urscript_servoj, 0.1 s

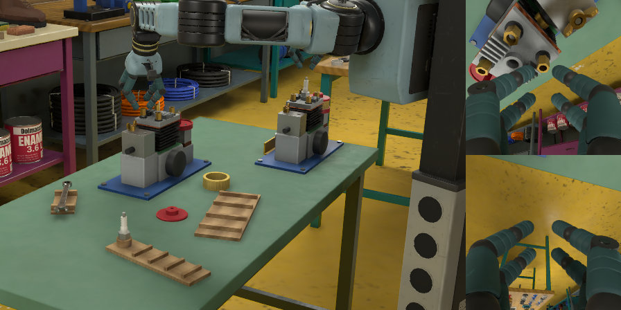R joints 96 43 -96 92 78 -92 16, 547 -246 220, 16 -25 -96, 84 54 0, 19, tips 19 -18 131, 19 17 131, -19 17 131, -19 -17 131. L joints 99 67 -104 90 -86 67 88, 554 357 195, 26 -12 -96, 42 91 0, 18, tips 19 17 131, 19 -17 131, -19 -17 131, -19 18 131. Torso joints 716. Base. Camera -837 1414 648, 67 -67 -32, -69 -72 3
servoj([1.6732, 0.7502, -1.6839, 1.6104, 1.3548, -1.6108, 0.2870]) # right
rq_move(212) # right
set_thumb([0.019, -0.018, 0.131]) # right
set_index([0.019, 0.017, 0.131]) # right
set_middle([-0.019, 0.017, 0.131]) # right
set_ring([-0.019, -0.017, 0.131]) # right
servoj([1.7285, 1.1613, -1.8221, 1.5777, -1.5017, 1.1697, 1.5413]) # left
rq_move(214) # left
set_thumb([0.019, 0.017, 0.131]) # left
set_index([0.019, -0.017, 0.131]) # left
set_middle([-0.019, -0.017, 0.131]) # left
set_ring([-0.019, 0.018, 0.131]) # left
set_torso([0.716])
set_base([0.000, 0.000, 0.0000])

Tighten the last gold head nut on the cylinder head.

servoj([1.6716, 0.7501, -1.6849, 1.6101, 1.3532, -1.6086, 0.2873]) # right
rq_move(213) # right
servoj([1.7417, 1.1344, -1.8568, 1.6439, -1.7060, 1.2125, 2.3102]) # left
rq_move(216) # left
set_index([0.019, -0.018, 0.131]) # left
set_torso([0.717])
set_base([0.000, 0.000, -0.0001])
